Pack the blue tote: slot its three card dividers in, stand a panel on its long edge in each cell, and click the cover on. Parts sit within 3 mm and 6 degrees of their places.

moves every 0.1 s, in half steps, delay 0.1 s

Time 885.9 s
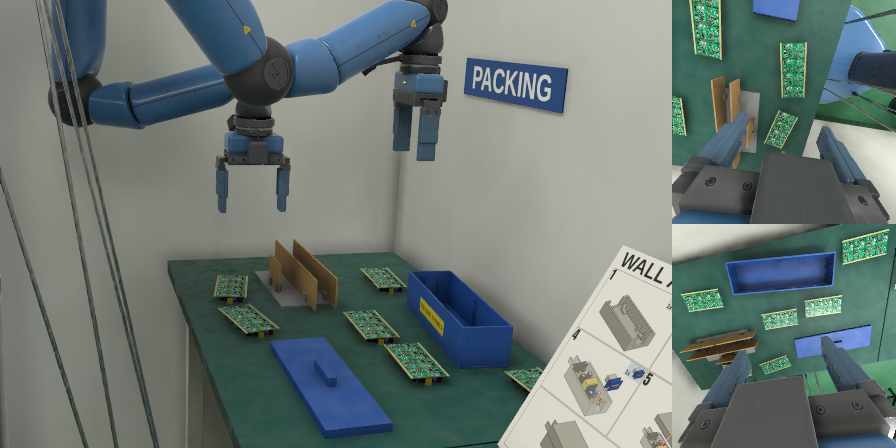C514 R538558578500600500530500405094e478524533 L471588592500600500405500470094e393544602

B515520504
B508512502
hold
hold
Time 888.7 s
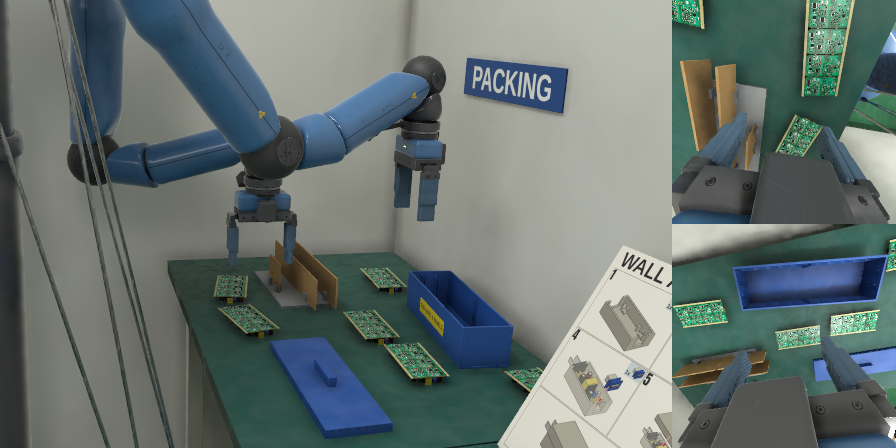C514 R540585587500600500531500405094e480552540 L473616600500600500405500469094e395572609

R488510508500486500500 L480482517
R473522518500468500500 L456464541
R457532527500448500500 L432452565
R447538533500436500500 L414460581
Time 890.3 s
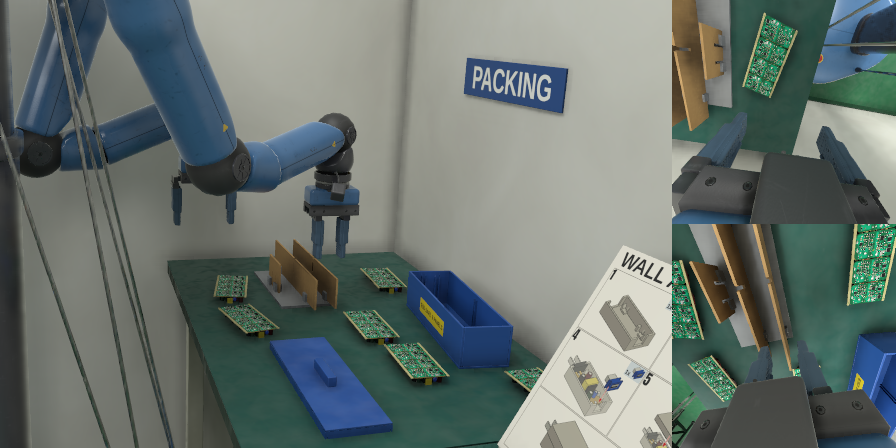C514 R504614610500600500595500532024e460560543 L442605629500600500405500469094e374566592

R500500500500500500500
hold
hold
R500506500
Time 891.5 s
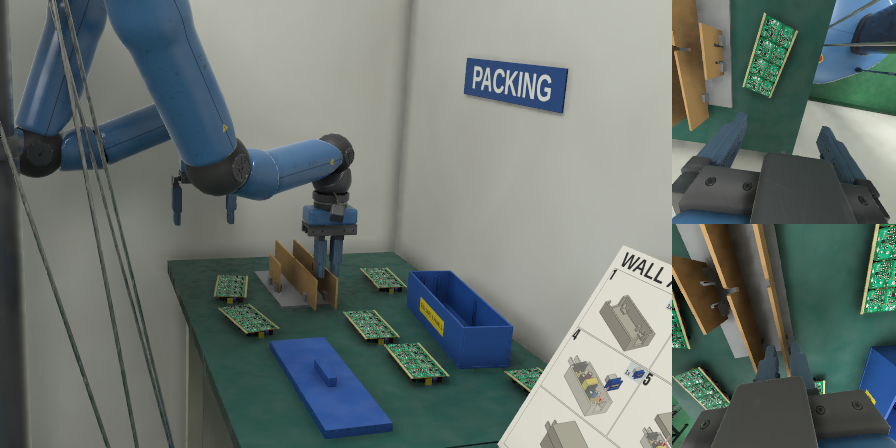C514 R504623610500600500595500533004e460560543 L442605629500600500405500469094e374566592

hold
R500500500
R500498500
R500490500
R502476499
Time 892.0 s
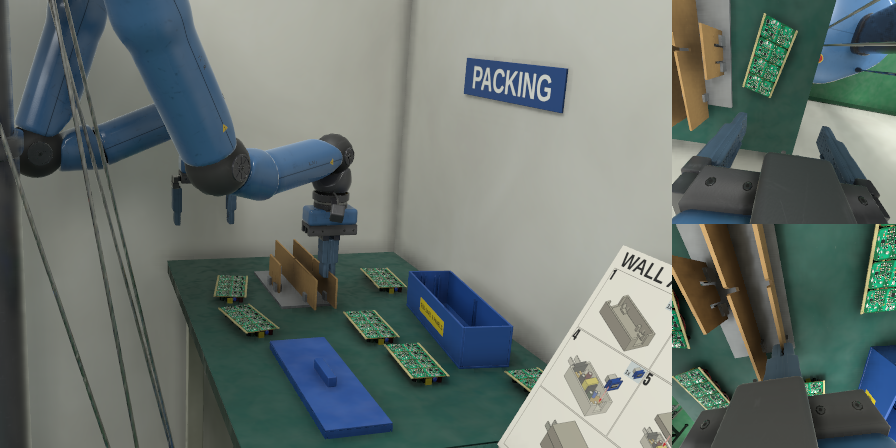C514 R504623610500600500595500533002e460560543 L442605629500600500405500469094e374566592

R505448496
R514422488
R538422467501502502500
R563436445501504502500
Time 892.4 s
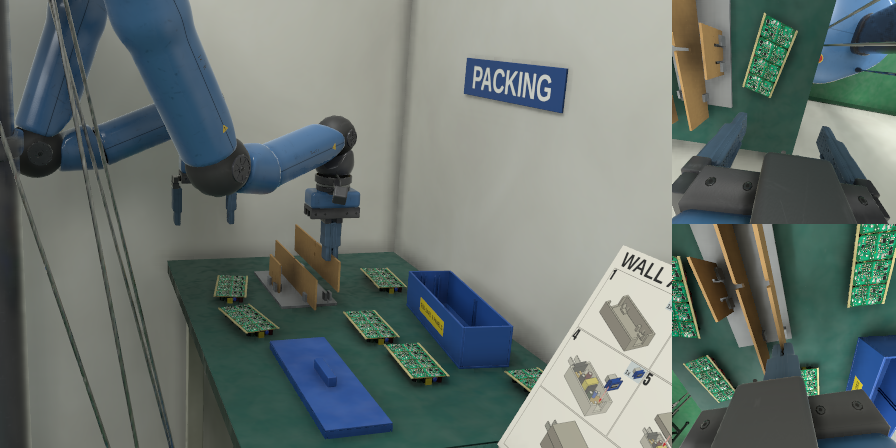C514 R506610608500600501595500532002e462560542 L442605629500600500405500469094e374566592

R584464429501506502500
R596486418501506502500
R599498416503506500500
R601500414502506499500
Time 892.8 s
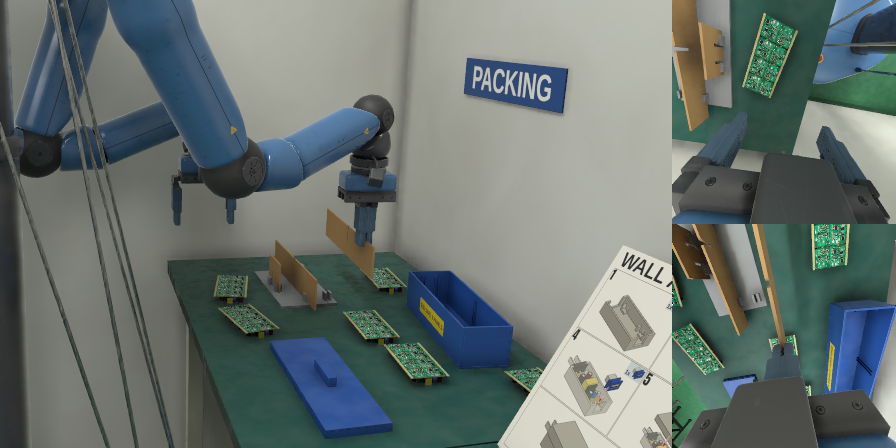C514 R525603592499600502596501529002e470559536 L442605629500600500405500469094e374566592

R599500416502506499500
R599500416503506500500
R599500416503506500500
R599500416502506499500
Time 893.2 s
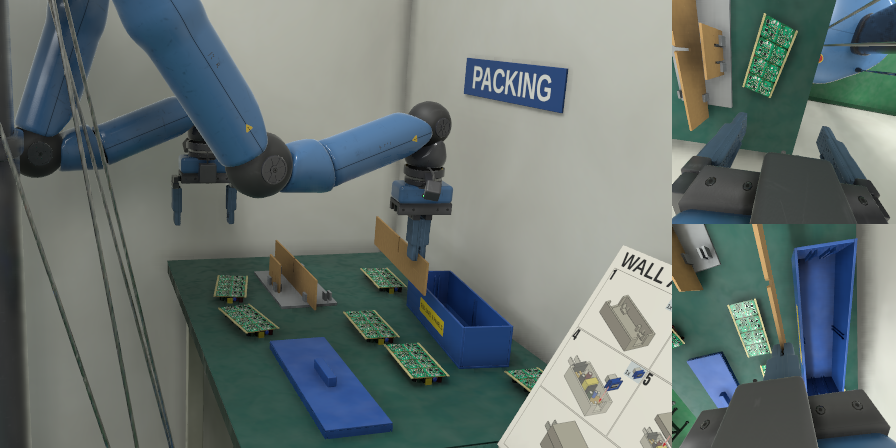C514 R547603574498600505597501524002e482555530 L442605629500600500405500469094e374566592

R591500422502506499500
R578500434502506499500
R551498455
R526498478500502500500
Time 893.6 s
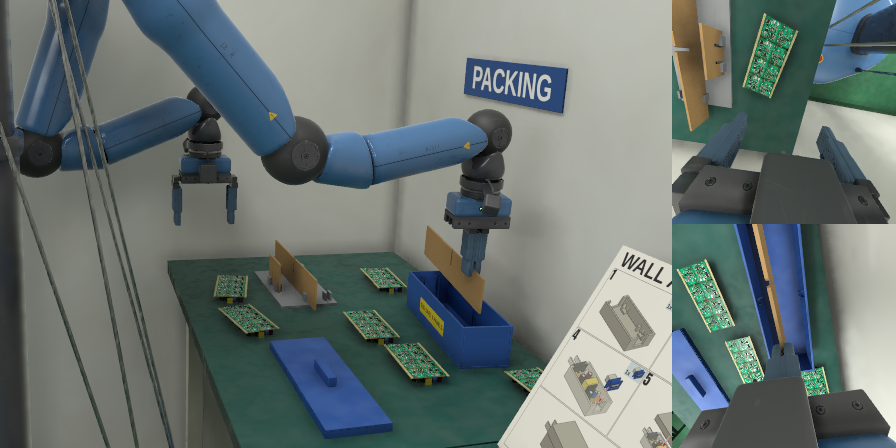C514 R566604558499600506598500520002e492549526 L442605629500600500405500469094e374566592

R509500492
hold
R498498501
hold
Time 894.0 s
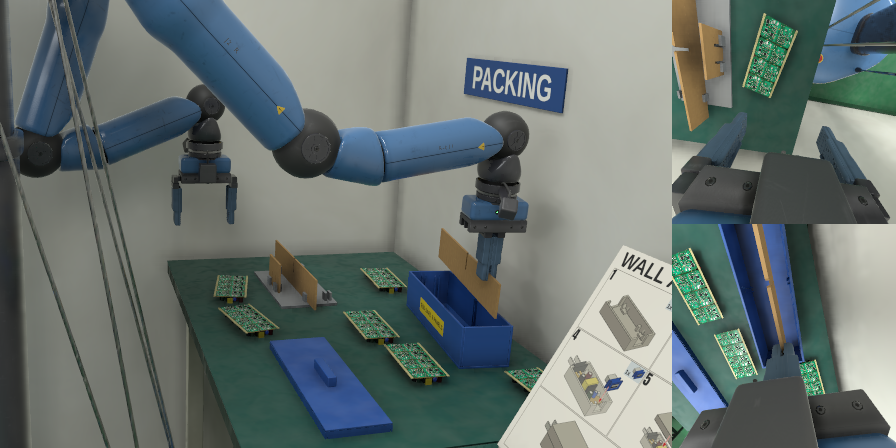C514 R568603556499600506598500519002e494548526 L442605629500600500405500469094e374566592

hold
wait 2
R500502500
R500506500
R500510500
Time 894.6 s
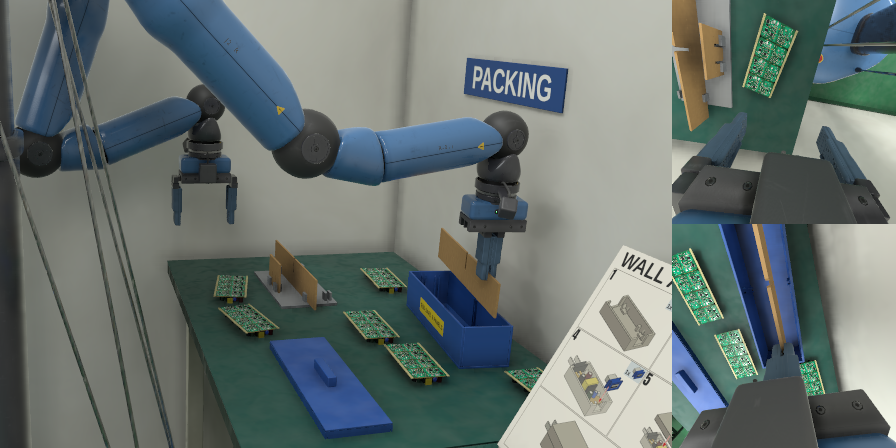C514 R568604556499600506598500519002e494548526 L442605629500600500405500469094e374566592

R500512500
R500514500
R500516497
R500516494
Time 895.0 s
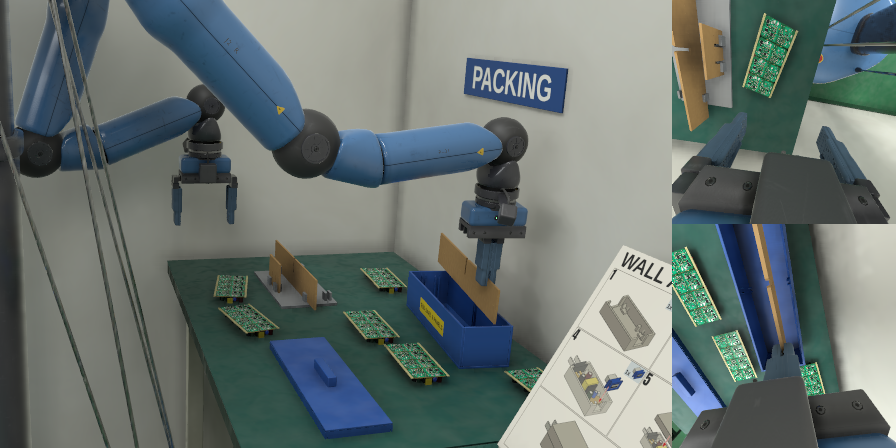C514 R568607556499600506598500519002e494548526 L442605629500600500405500469094e374566592

R500516497
R500518500499500498500
R498522501496500498500
R500526503493500498500
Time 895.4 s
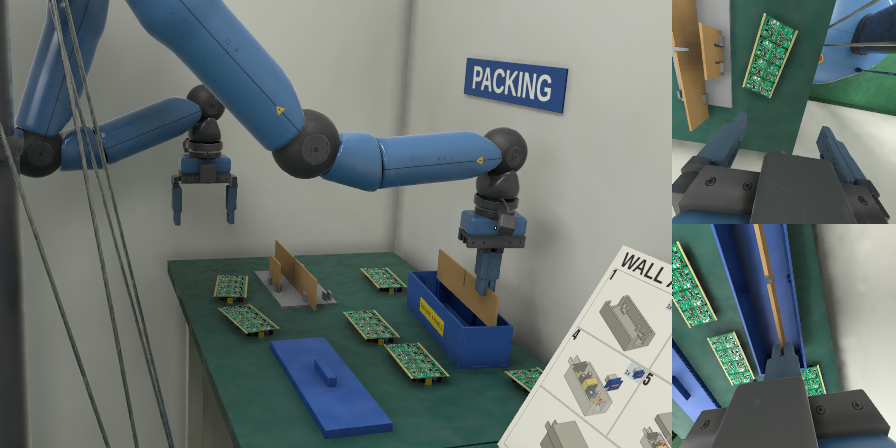C514 R568611556499600505598500519002e493548526 L442605629500600500405500469094e374566592

R498532504493500498500
R498536504493500498500
R498536501
R500532500
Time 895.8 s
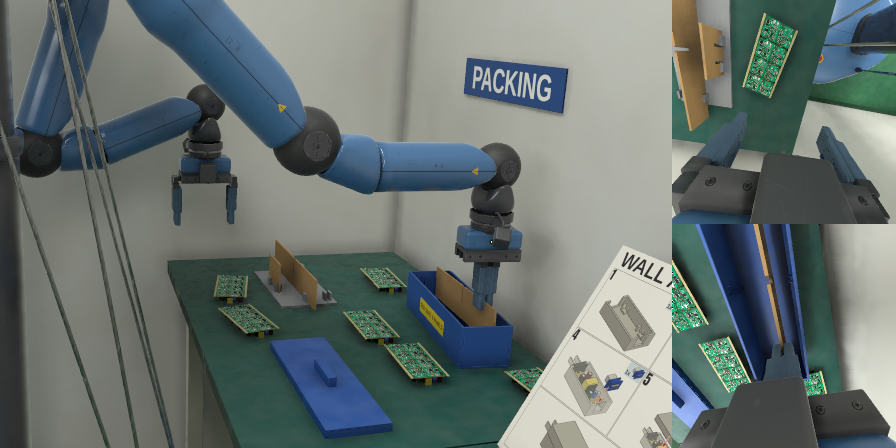C514 R568618556500600500598500519002e494547528 L442605629500600500405500469094e374566592

R500526500
R500516500500500500512
R500508500
hold
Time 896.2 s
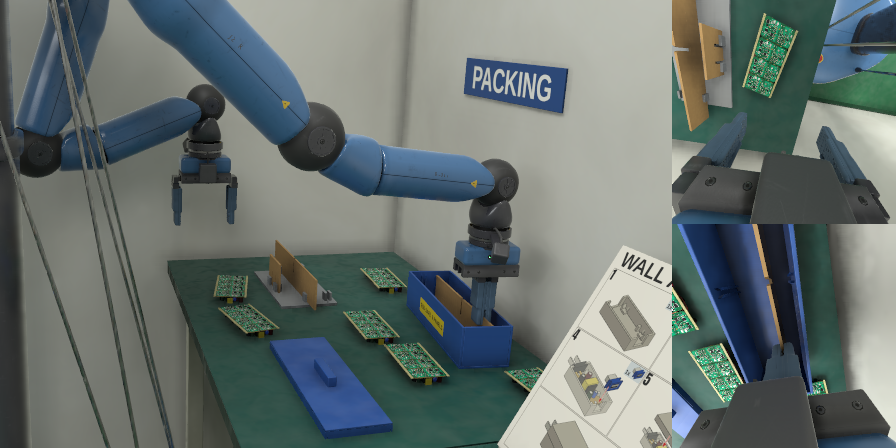C514 R568623556500600501598500520002e495546528 L442605629500600500405500469094e374566592

hold
hold
R500490500
R498480501
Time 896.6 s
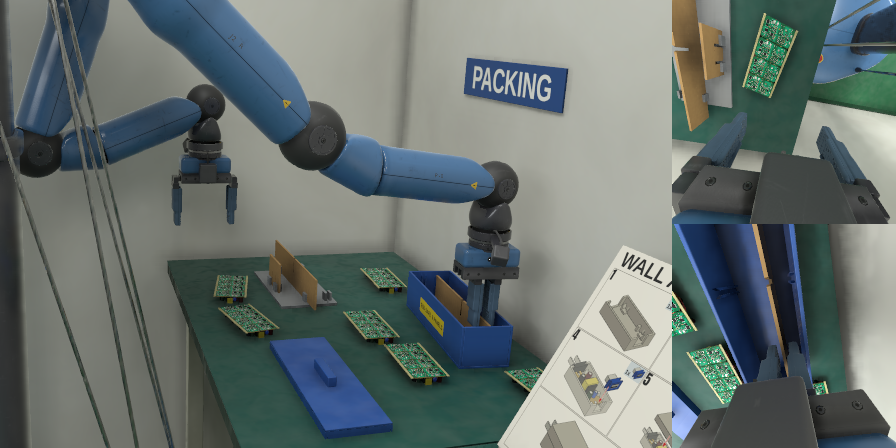C514 R568623556500600500598500520014e495546528 L442605629500600500405500469094e374566592

R497464503
R491454505500500500510
R472464519500498500500
R445480538500496500500
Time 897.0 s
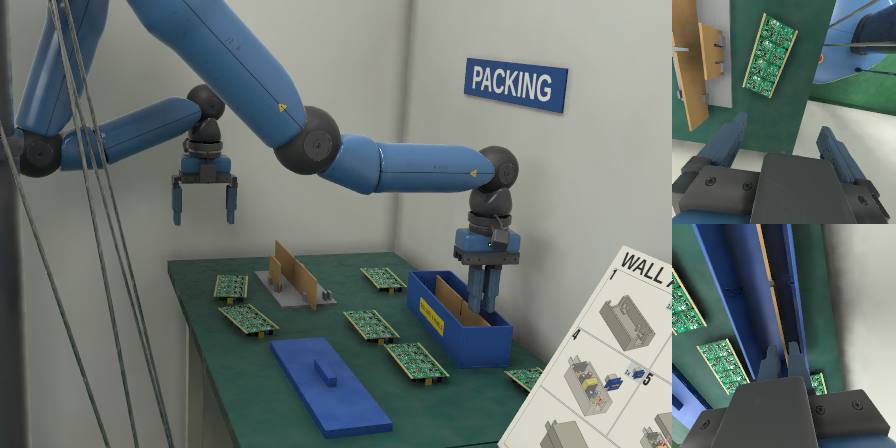C514 R566615557500600500598500520015e491549528 L442605629500600500405500469094e374566592

R418492556500496500500
R401498569500496500500
R392500574500494503500
R392500574500494503500
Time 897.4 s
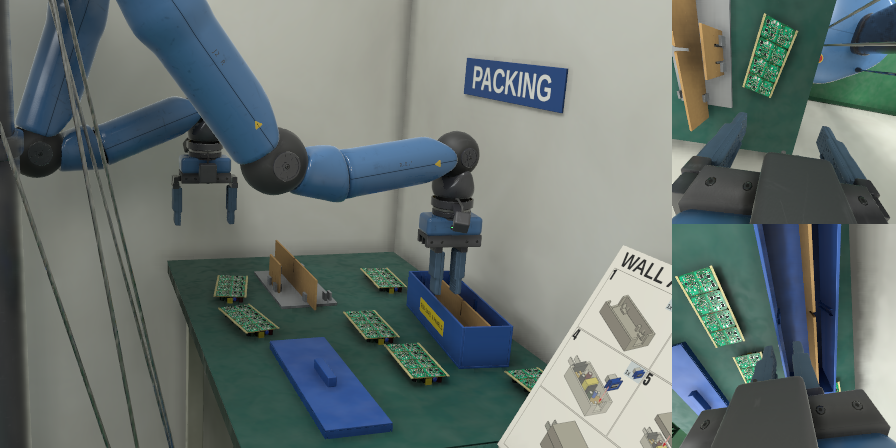C514 R548614570501600500597499523024e477558530 L442605629500600500405500469094e374566592

R393502575500494500500
R392502577500494500500
R392500577501494502500
R392500574501494502500
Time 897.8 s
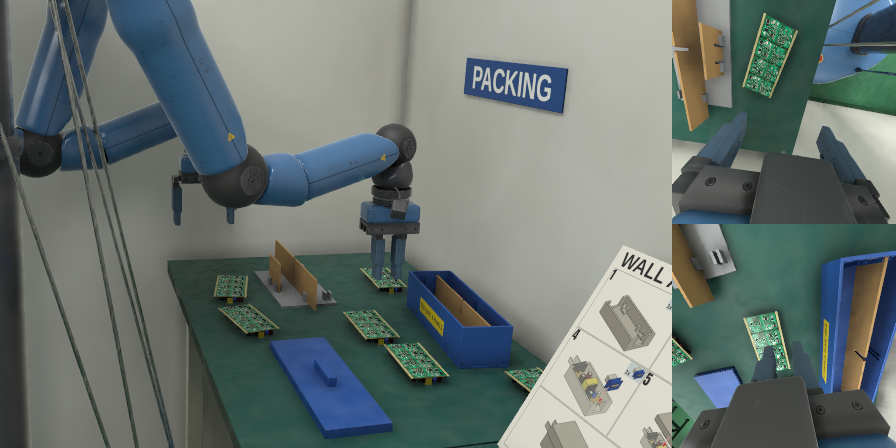C514 R524614587501600500596499528024e464563533 L442605629500600500405500469094e374566592

R392500574
R396500573501496502500
R417500560501494502500
R439500543
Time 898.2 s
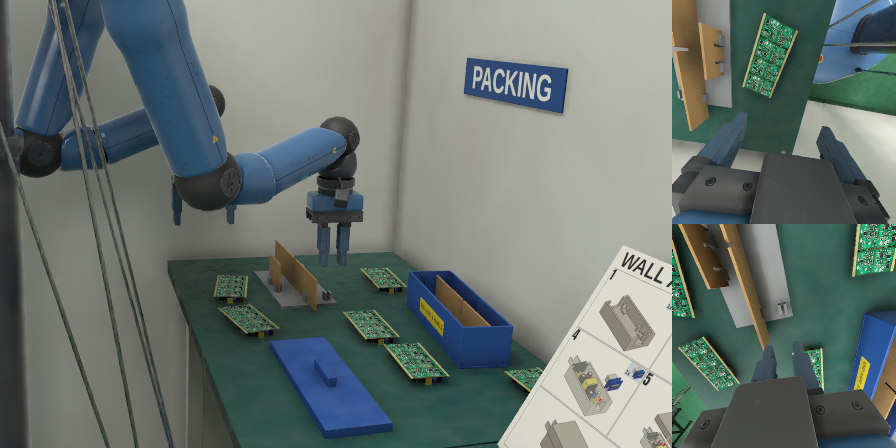C514 R501614602501600500595499531024e456564537 L442605629500600500405500469094e374566592

R466500525
R488500511
hold
hold
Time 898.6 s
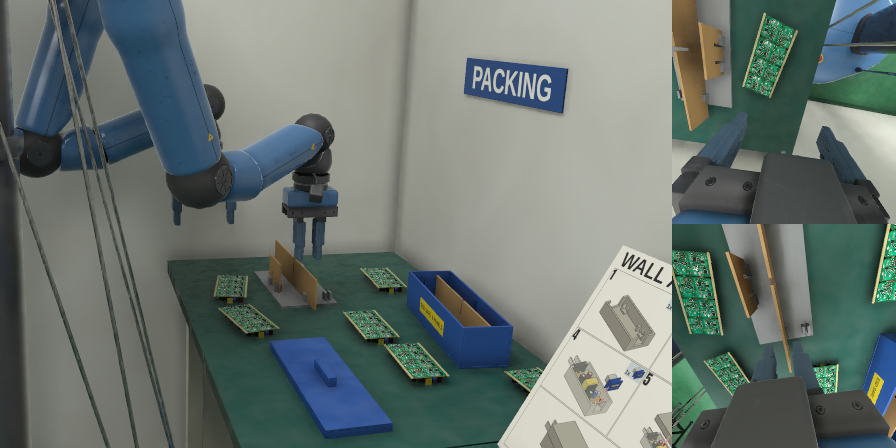C514 R494614607500600500595500532024e454564538 L442605629500600500405500469094e374566592

hold
R500506500
R500516500500498500500
R502530499
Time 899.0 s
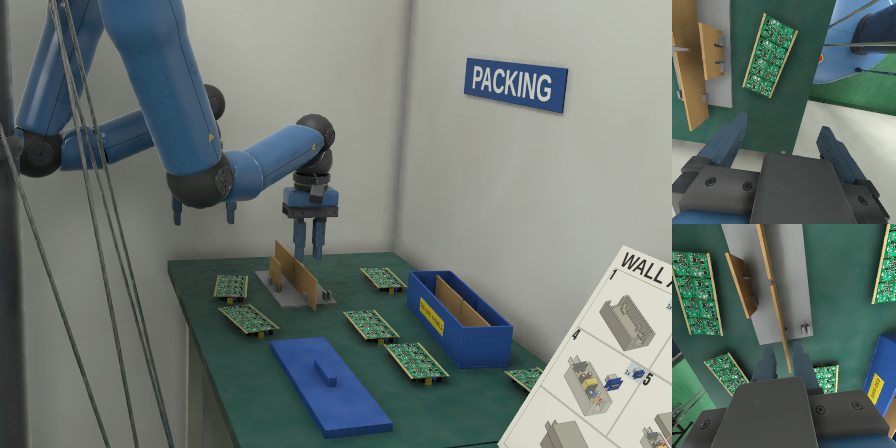C514 R495615607500600501595500532024e454564538 L442605629500600500405500469094e374566592

R502540499
R499536498
R499522498500500500476
R500508500
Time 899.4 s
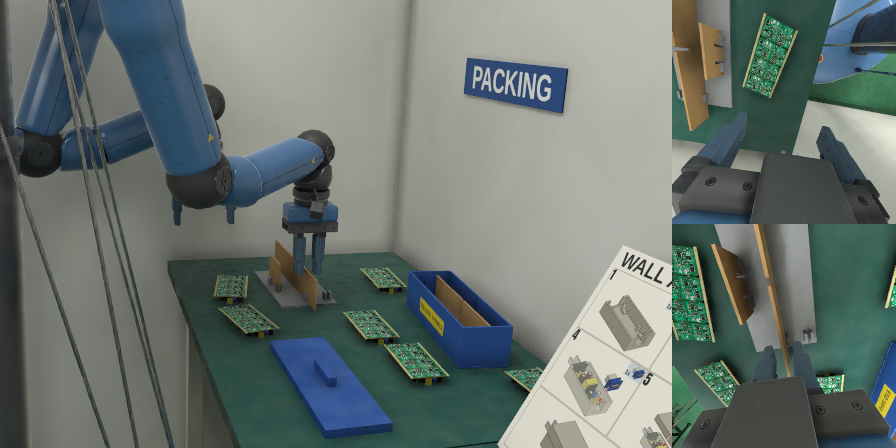C514 R495622607500600500594500533024e454564538 L442605629500600500405500469094e374566592

hold
hold
hold
hold
